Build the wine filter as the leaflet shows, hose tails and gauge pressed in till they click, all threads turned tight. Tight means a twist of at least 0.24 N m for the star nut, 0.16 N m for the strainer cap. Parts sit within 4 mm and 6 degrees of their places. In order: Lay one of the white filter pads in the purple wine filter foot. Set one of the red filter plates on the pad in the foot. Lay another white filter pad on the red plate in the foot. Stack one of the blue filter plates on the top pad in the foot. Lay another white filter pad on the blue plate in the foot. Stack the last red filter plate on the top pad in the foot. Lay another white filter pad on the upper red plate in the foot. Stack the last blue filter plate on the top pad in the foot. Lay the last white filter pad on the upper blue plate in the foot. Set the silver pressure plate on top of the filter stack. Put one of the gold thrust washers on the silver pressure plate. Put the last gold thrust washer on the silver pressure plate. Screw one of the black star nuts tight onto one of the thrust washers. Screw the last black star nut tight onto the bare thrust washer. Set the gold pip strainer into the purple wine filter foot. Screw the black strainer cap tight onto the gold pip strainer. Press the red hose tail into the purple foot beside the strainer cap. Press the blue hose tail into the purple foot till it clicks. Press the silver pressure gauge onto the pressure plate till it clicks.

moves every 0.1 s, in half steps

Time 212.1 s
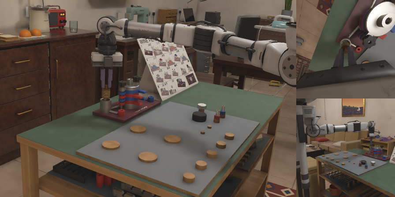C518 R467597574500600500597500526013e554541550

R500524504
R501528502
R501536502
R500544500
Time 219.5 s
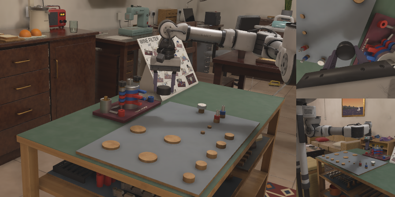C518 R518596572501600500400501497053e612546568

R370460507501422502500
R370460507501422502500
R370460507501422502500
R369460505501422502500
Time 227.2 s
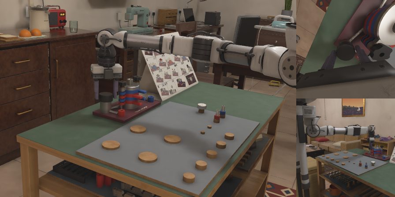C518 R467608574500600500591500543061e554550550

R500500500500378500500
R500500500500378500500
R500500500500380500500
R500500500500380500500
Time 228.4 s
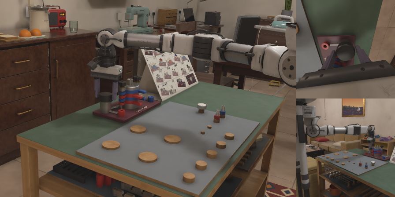C518 R467608574500600500402500520061e554549550

R500502500499378498500
R500500500500378500500
R501500502500380500500
R500498500500380500500
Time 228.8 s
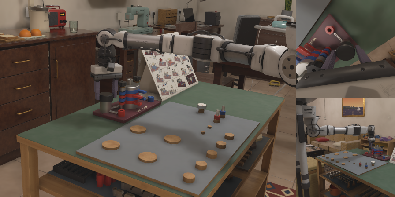C518 R467608574500600500419500441061e554549550

R499500498500386500500
R500500500500424500500
hold
hold
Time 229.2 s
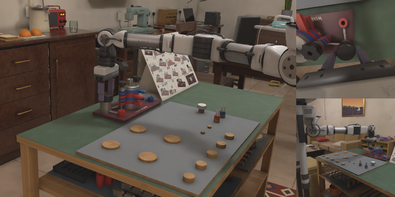C518 R467608574500600500461500408061e554548550

R499500498500500500460
R500500500500500500460
R500500500500500500460
R500500500500500500460
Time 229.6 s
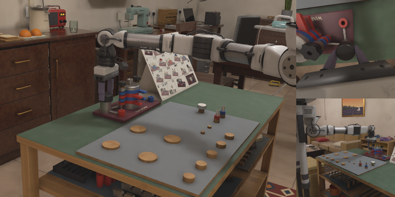C518 R467608574500600500461500408053e554548550

R500500500500508500490
R500500500500546500490
R500500500500590500490
R500500500500616500500
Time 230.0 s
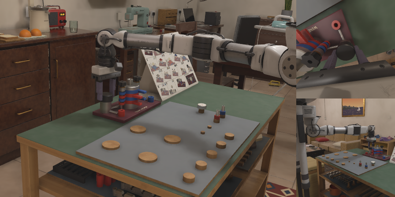C518 R467608574500600500428500430053e554548550

R500500500500620500500
R500500500500620500500
R500500500500620500500
R500500500500622500500
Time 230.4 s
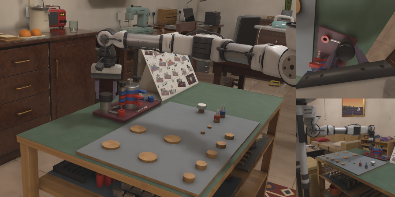C518 R467608574500600500400500505053e554548550

R500500500500622500500
R500500500500622500500
R500500500500620500500e500506500
R500500500500620500500
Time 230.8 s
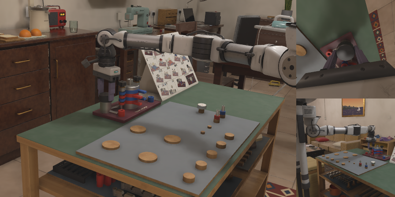C518 R467608574500600500437500578053e554549550

R500500500500620500500
R500500500500622500500
R500500500502622499500
R500500500502622499500
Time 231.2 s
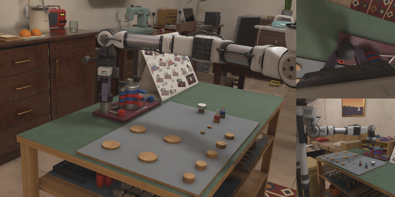C518 R467608574500600500515500599053e554549550

R500500500500620500500
R500500500502620499500e496508497
R500500500502620499500
R500500500502622499500
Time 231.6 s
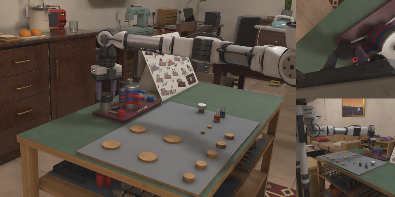C518 R467608574500600500583500556053e554551550

R500500500502622499500
R500500500500622500500
R500500500500620500500
R500500500502620499500
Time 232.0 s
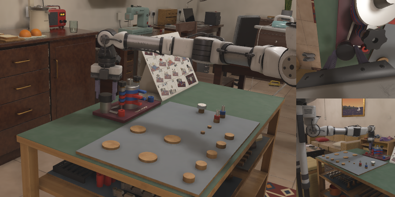C518 R467609574500600500597500476053e554551550

R500500500500620500500
R500500500500622500500
R500500500500622500500
R500500500500622500500
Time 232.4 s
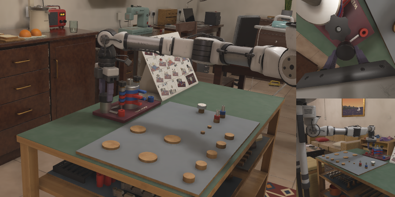C518 R467609574500600500547500412053e554551550

R500500500500612500500
R500500500500574500500
R500500500500532500500
hold
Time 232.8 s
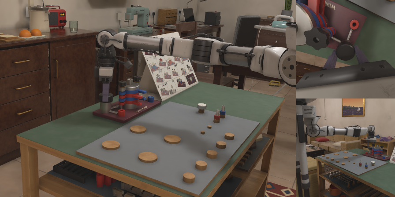C518 R467609574500600500505500400053e554552550

hold
R500500500500500500510
R500500500500500500508
hold
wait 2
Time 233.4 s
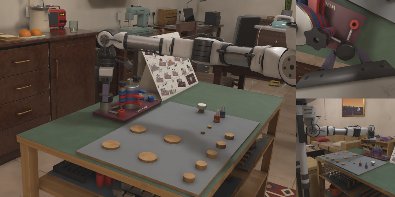C518 R467609574500600500505500400061e554552550

hold
R500500500500492500500
R500500500500454500500
R500500500500410500500
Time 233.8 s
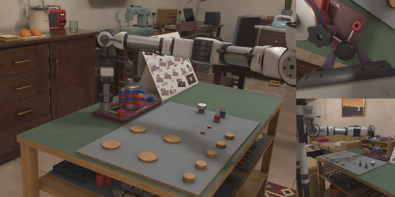C518 R467609574500600500524500403061e554552550

R500500500500384500500
R500500500500380500500
R500500500500380500500
R500500500500380500500
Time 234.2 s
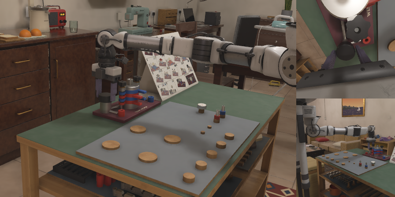C518 R467609574500600500588500452061e554551550

R500500500502380499500
R500500500502380499500
R500500500500378500500e500504500
R500500500499378498500
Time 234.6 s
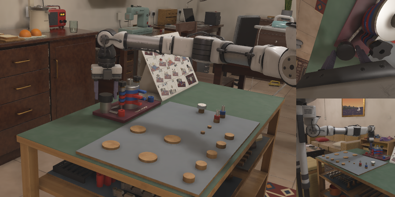C518 R467609574500600500594500533061e554550550

R500502500500380500500
R500500500500380500500
R501500502500380500500
R500500500500378500500
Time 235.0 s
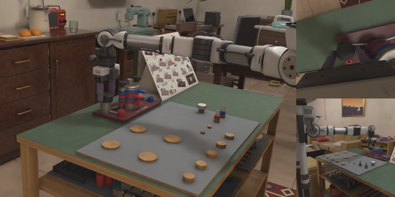C518 R467609574500600500539500592061e554550550

R500500500500378500500
R500500500500380500500
R500498500500380500500
R500500500500380500500
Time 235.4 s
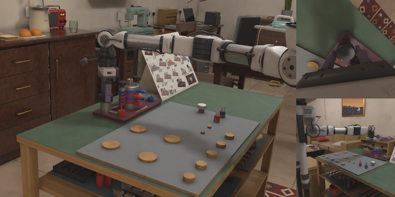C518 R467609574500600500458500591061e554549550

R500500500500378500500
R500500500499378498500
R500498500499380498500
R500500500500380500500
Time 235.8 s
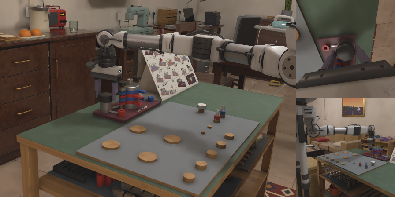C518 R467609574500600500405500531061e554549550

R500500500500380500500
R500500500500378500500
R499500498500378500500
R500502500500380500500
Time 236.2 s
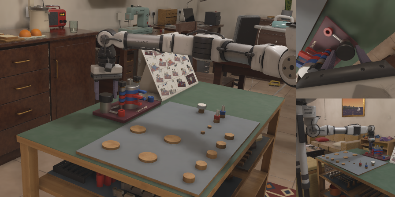C518 R467609574500600500414500450061e554548550

R500500500500380500500
R500500500500386500500
R500500500500424500500
hold
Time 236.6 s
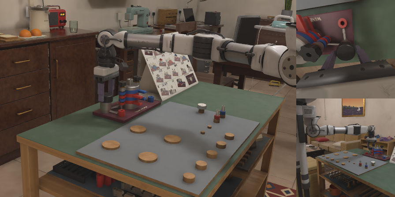C518 R467609574500600500461500408061e554548551

hold
R500500500500500500460
R500500500500500500460
R500500500500500500460
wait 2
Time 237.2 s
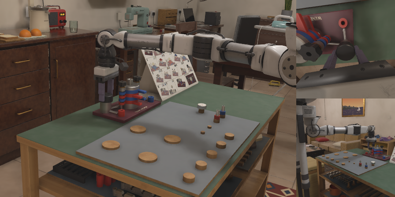C518 R467609574500600500461500408053e554548550

R500500500500500500490
R500500500500508500490
R500500500500546500490
R500500500500590500500
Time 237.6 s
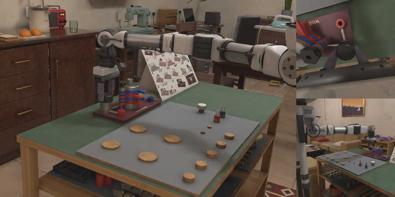C518 R467609574500600500444500417053e554548550

R500500500500616500500e497506499
R500500500500620500500
R500500500500620500500
R500500500500620500500
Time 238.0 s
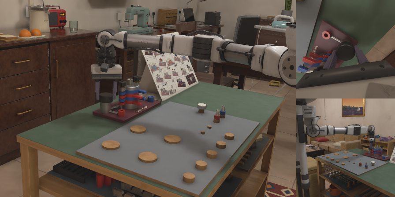C518 R467609574500600500401500485053e554549550

R500500500500622500500
R500500500500622500500
R500500500500622500500
R500500500500620500500
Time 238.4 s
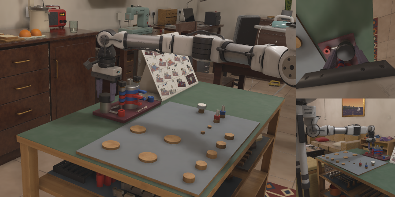C518 R467609574500600500423500563053e554549550

R500500500500620500500
R500500500500620500500e502510499
R500500500500622500500
R500500500500622500500
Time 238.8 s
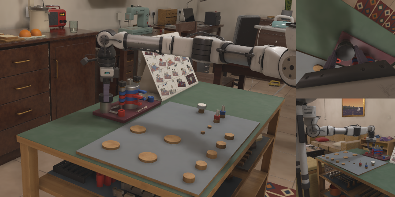C518 R467609574500600500495500600053e554550550

R500500500500622500500
R500500500500620500500
R500500500500620500500
R500500500500620500500
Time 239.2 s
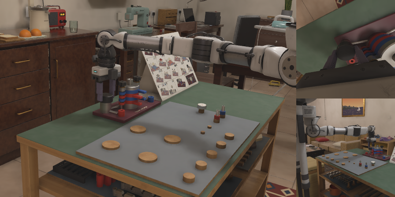C518 R467609574500600500570500571053e554550550

R500500500502622499500
R500500500502622499500
R500500500500622500500
R500500500500620500500
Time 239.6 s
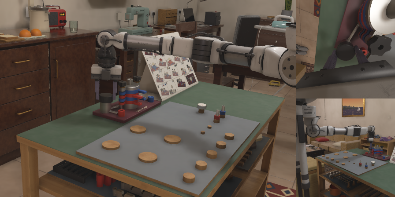C518 R467609574500600500600500496053e554551550

R500500500502620499500
R500500500502620499500
R500500500500622500500
R500500500500622500500e499512498
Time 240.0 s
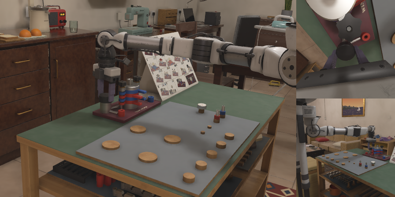C518 R467609574500600500564500423053e554551550

R500500500500620500500
R500500500500612500500
R500500500500574500500
R500500500500532500500
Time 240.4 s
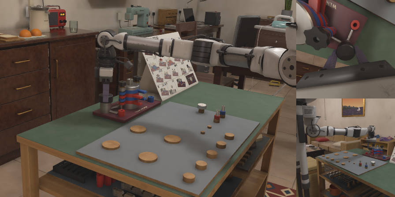C518 R467609574500600500506500400053e554553550

hold
hold
R500500500500500500510
R500500500500500500508
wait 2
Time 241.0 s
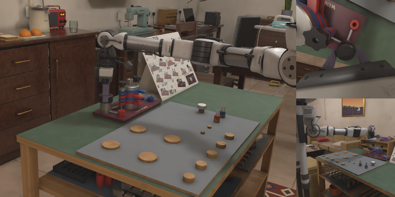C518 R467609574500600500506500400063e554553550

R500500500500494500500
R500500500500460500500
R500500500500422500500
R500500500500400500500
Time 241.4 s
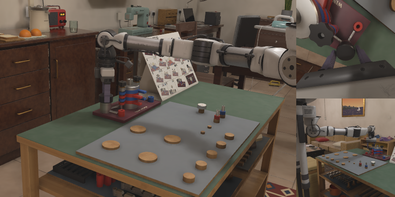C518 R467609574500600500531500405061e554553550

R500500500500396500500
R500500500500396500500
R500500500500394500500
R500500500500394500500
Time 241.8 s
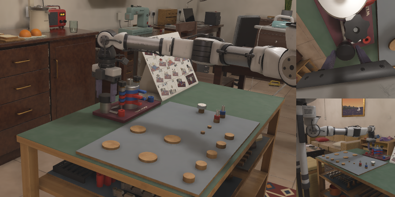C518 R467609574500600500586500449061e554552550

R500500500500396500500
R500498500500396500500
R500498500500394500500
R500500500500394500500
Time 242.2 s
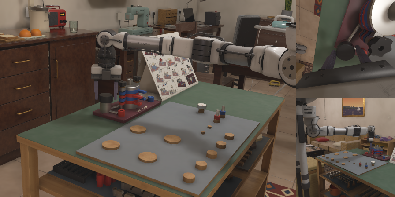C518 R467609574500600500598500519061e554551550

R500502500500402500500
R500500500500436500500
R500500500500472500500
hold
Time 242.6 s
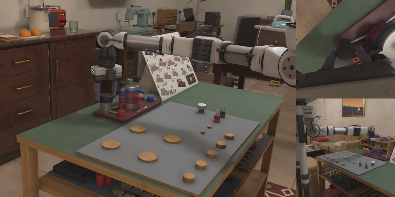C518 R467609574500600500579500561061e554550550

R500500500500500500460
R500500500500502500460
R500500500500502500460
R500500500500500500460
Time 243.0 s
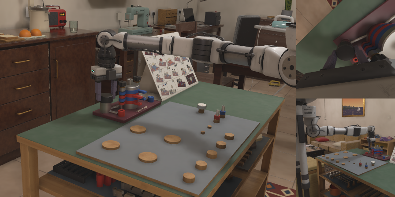C518 R467609574500600500579500561053e554550550

R500500500500500500490
R500500500500500500490
R500500500500508500490
R500500500500542500500
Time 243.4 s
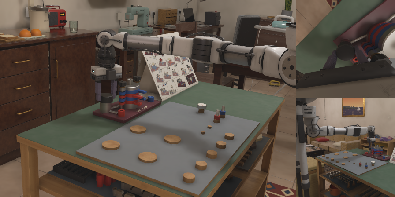C518 R467609574500600500581500558053e554550550

R500500500500582500500
R500500500500606500500
R500500500500612500500
R500500500500612500500
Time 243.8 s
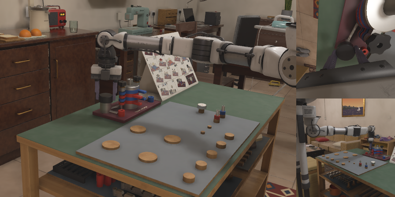C518 R467609574500600500600500491053e554551550

R500500500500606500500
R500500500500582500500
R500500500500552500500
R500500500500530500500
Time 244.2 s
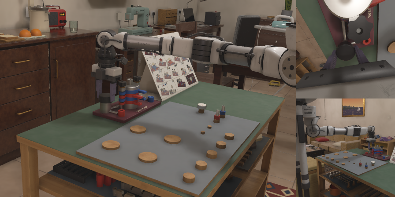C518 R467609574500600500583500444053e554551550

R500500500500518500500
R500500500500510500500
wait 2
R500500500500502500510
R500500500500502500508
hold
